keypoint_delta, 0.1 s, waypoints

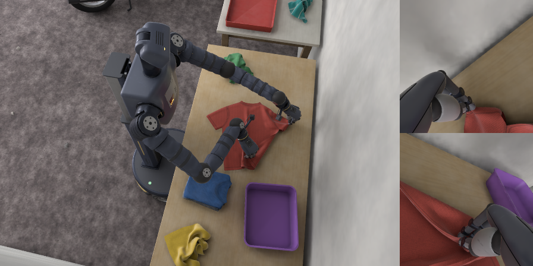R 234 1572 673, 0 100 0, 70 0 -71, 0, tips 15 43 125, 22 53 126, 2 48 125, -12 47 121, -27 49 109. L 469 1563 847, 0 100 0, -97 0 23, 0, tips 12 -48 123, 21 -44 124, 2 -48 126, -12 -46 122, -28 -49 109. Base. Camera 2382, -2 89 45, 100 2 0

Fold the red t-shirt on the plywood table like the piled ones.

R518475491499501498501501501t504535480i497477489m503491495r500500500l500500500 L500495502t508467482i498516491m504511494 B500500500
